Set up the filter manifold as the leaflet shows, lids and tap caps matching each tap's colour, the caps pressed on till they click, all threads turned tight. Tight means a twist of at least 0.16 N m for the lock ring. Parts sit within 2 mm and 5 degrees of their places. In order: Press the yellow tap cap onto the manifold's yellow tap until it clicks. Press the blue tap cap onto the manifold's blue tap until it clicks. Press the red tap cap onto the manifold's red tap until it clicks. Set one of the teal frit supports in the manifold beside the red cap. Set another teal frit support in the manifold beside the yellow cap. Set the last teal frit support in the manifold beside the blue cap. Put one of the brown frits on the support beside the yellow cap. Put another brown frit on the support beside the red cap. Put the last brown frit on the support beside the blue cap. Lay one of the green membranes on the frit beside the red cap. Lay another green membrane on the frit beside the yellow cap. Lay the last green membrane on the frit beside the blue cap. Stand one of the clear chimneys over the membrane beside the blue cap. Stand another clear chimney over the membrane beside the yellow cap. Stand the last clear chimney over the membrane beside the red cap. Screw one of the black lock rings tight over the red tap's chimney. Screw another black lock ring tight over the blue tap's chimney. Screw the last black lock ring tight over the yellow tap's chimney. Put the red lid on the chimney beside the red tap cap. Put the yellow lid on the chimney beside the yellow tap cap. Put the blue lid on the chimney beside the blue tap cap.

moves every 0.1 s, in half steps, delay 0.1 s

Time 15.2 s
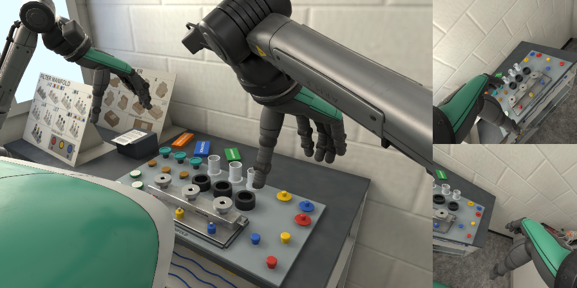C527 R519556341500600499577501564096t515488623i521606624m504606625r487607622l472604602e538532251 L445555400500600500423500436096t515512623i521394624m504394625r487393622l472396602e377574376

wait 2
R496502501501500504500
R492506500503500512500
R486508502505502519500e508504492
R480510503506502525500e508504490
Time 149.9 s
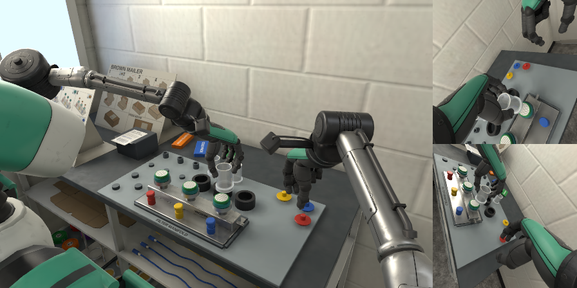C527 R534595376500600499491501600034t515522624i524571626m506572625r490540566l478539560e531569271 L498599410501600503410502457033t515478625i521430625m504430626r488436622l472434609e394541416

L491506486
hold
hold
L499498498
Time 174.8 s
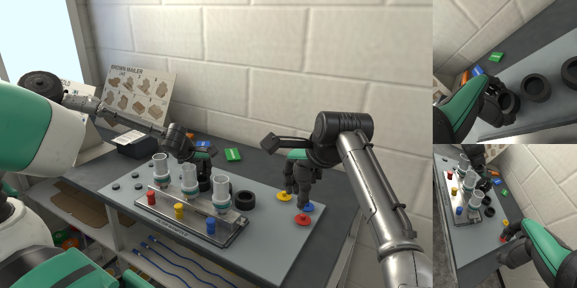C527 R535595376500600499491501600034t515522624i524571626m506572625r490540566l478539560e531569271 L481633451500600502459502409053t515488624i521420625m504421625r488425621l473423609e391555425

L497448499500472500500
L491424496500450500500
L483406492500434500500
L474400485500428500500
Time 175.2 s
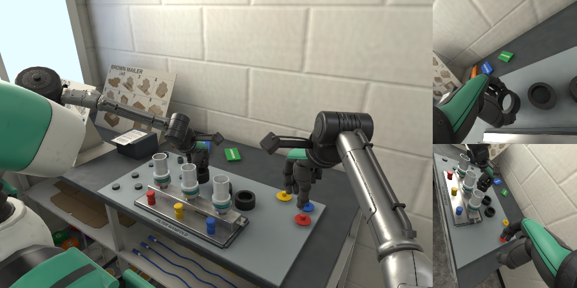C527 R535595376500600499491501600034t515522624i524571626m506572625r490540566l478539560e531569271 L480623451500600502479502402052t515488624i521420626m503421626r488428621l472425609e393551423

L462402481500426500500e519456467
L450408477498424501500e513458468
L440416472499424503500e505466473
L430426468499426503500e495468477
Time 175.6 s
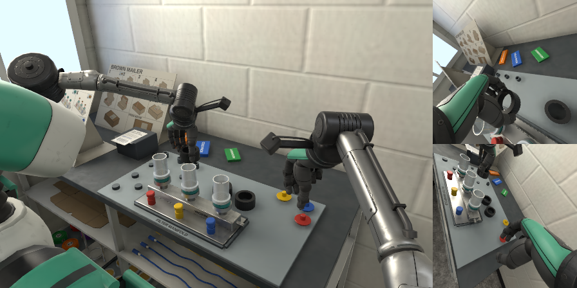C527 R535595376500600499491501600034t515522624i524571626m506572625r490540566l478539560e531569271 L472602447501600501532501405052t515488624i521420626m503421626r488428621l472425609e396542417

L428446468501430502500e485474484
L430472468501438502500e480472484
L445498476498452501500e487478487
L468514487498466501500e498492494
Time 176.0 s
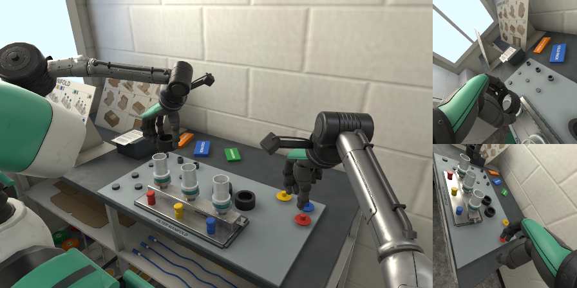C527 R535595376500600499491501600034t515522624i524571626m506572625r490540566l478539560e531569271 L458591440500600502574501433052t515488624i521420626m503421626r488428621l472425609e393536413

L487520494499478503500
hold
L500502500
hold
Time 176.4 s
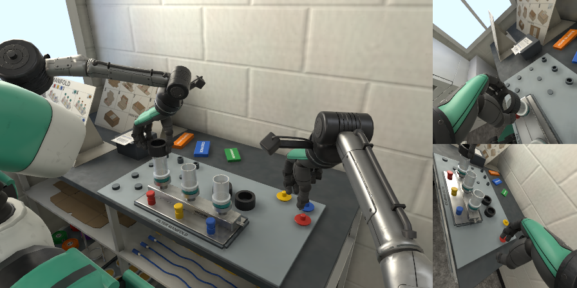C527 R535596376500600499491501600034t515522624i524571626m506572625r490540566l478539560e531569271 L454594438500600502585501447052t515488624i521420626m503421626r488428621l472425609e393535412

hold
hold
L499510498
L499524498
